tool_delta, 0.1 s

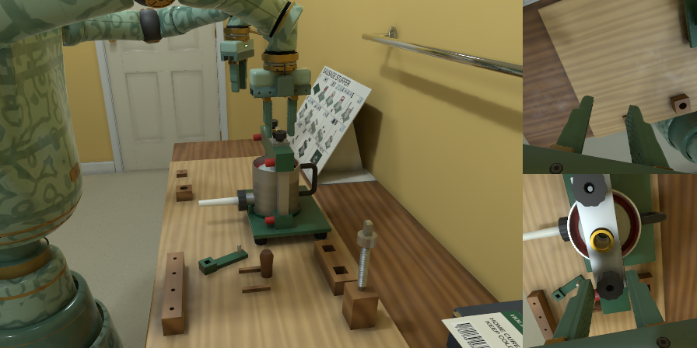R 35 244 790, 1 100 0, 98 -1 21, 35. L -63 220 1124, 0 100 0, -38 0 -92, 36. Base. Camera 485, 0 39 92, 100 1 0

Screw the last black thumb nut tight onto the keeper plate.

R500500500500500466500 L500500500 B500500500
